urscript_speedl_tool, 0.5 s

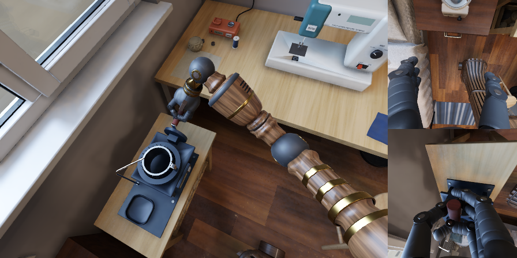R -118 638 355, -45 88 -17, 85 36 -39, 0, tips 0 -8 144, 23 7 146, 0 9 146, -23 -22 97. L -276 492 -510, 0 100 0, 42 0 91, 126, tips 0 76 145, 23 -74 147, 0 -74 147, -23 -74 147. Camera 1490, -8 90 43, 100 9 0

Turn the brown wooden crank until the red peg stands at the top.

speedl(in_tool([-0.003, 0.002, -0.002, 0.00, 0.00, 0.00]), a=5) # right
rq_move(182) # right
set_thumb([0.000, -0.027, 0.001]) # right
set_index([0.000, 0.018, 0.000]) # right
set_middle([0.000, 0.011, 0.001]) # right
set_ring([0.000, 0.003, 0.005]) # right
speedl(in_tool([-0.004, -0.001, 0.000, 0.00, 0.00, 0.00]), a=5) # left
rq_move(0) # left
set_thumb([0.000, 0.000, 0.000]) # left
set_index([0.000, 0.000, 0.000]) # left
set_middle([0.000, 0.000, 0.000]) # left
set_ring([0.000, 0.000, 0.000]) # left
